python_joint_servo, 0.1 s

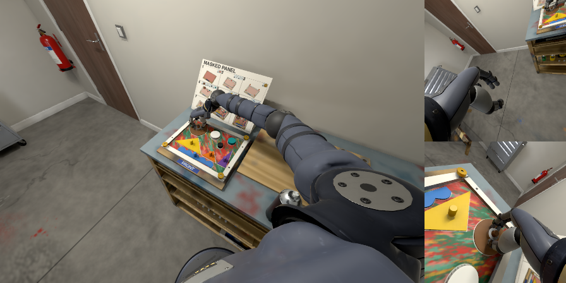R joints 62 36 -67 50 93 -50 -41, 689 -282 911, 0 0 -100, 74 67 0, 24, tips 15 27 124, 24 66 125, 6 67 125, -10 43 56, -22 42 51. L joints 72 108 -50 110 112 -73 -14, 376 482 1241, 0 0 -100, -94 34 0, 34, tips 15 -22 124, 24 -72 126, 6 -71 125, -10 -40 66, -22 -39 60. Torso joints 789. Base. Head -30 49. Camera 118 -39 1497, 57 -33 -75, -50 -87 0
right.servo_j([1.083, 0.629, -1.167, 0.878, 1.616, -0.867, -0.720])
right.gripper.move(0.024)
right.move_thumb(0.015, 0.027, 0.124)
right.move_index(0.024, 0.066, 0.125)
right.move_middle(0.006, 0.067, 0.125)
right.move_ring(-0.010, 0.043, 0.056)
right.move_little(-0.022, 0.042, 0.051)
left.servo_j([1.254, 1.883, -0.868, 1.914, 1.963, -1.282, -0.239])
left.gripper.move(0.034)
left.move_thumb(0.015, -0.022, 0.124)
left.move_index(0.024, -0.072, 0.126)
left.move_middle(0.006, -0.071, 0.125)
left.move_ring(-0.010, -0.040, 0.066)
left.move_little(-0.022, -0.039, 0.060)
torso.move(0.789)
base.move(0.000, 0.000, 0.000)
head.move(-0.524, 0.855)

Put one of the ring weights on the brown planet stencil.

right.servo_j([1.079, 0.627, -1.166, 0.875, 1.615, -0.864, -0.723])
right.gripper.move(0.010)
right.move_thumb(0.015, 0.028, 0.124)
right.move_ring(-0.010, 0.042, 0.056)
right.move_little(-0.021, 0.041, 0.052)
left.move_ring(-0.010, -0.040, 0.065)
left.move_little(-0.021, -0.039, 0.060)
